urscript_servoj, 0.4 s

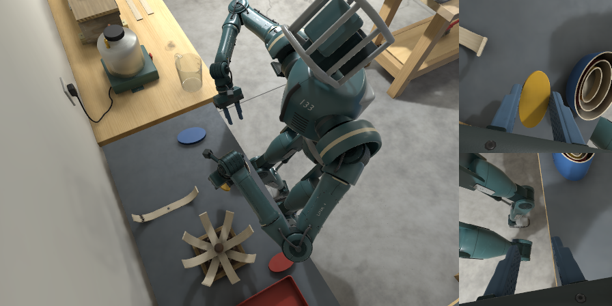R joints 72 77 -89 136 -78 58 -54, 272 -166 76, -13 55 -83, 97 25 1, 40. L joints 56 36 -54 118 -110 99 0, 407 96 100, 10 -23 -97, -93 -36 -1, 35. Torso joints 389. Base. Camera 512 557 1093, -14 -49 -86, -95 30 -1
servoj([1.2562, 1.3435, -1.5498, 2.3732, -1.3544, 1.0176, -0.9419]) # right
rq_move(162) # right
servoj([0.9696, 0.6230, -0.9471, 2.0616, -1.9195, 1.7343, 0.0070]) # left
rq_move(173) # left
set_torso([0.389])
set_base([0.000, 0.000, 0.0000])

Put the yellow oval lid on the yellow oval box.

servoj([0.9251, 0.6061, -0.9945, 2.1497, -1.9371, 1.7155, 0.0021]) # left
rq_move(183) # left
